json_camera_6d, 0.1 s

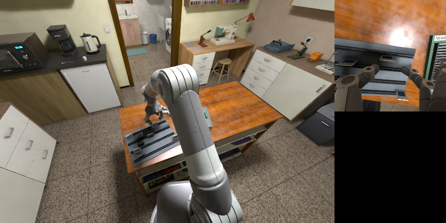R -89 64 939, 5 66 75, 83 -45 34, 57, tips 0 -41 176, 30 125 156, 0 39 178, -30 125 156. Camera 833, 0 -68 -73
{"arm": {"position": [-0.089, 0.064, 0.939], "rotation": [-0.559, -0.606, 0.566, 0.828, -0.447, 0.338], "gripper": 0.057, "thumb": [0.000, -0.041, 0.176], "index": [0.030, 0.125, 0.156], "middle": [0.000, 0.039, 0.178], "ring": [-0.030, 0.125, 0.156]}}

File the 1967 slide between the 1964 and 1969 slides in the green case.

{"arm": {"position": [-0.132, 0.088, 0.919], "rotation": [-0.536, -0.617, 0.576, 0.843, -0.431, 0.323], "gripper": 0.058, "thumb": [0.000, -0.041, 0.176], "index": [0.030, 0.126, 0.156], "middle": [0.000, 0.039, 0.178], "ring": [-0.030, 0.126, 0.156]}}
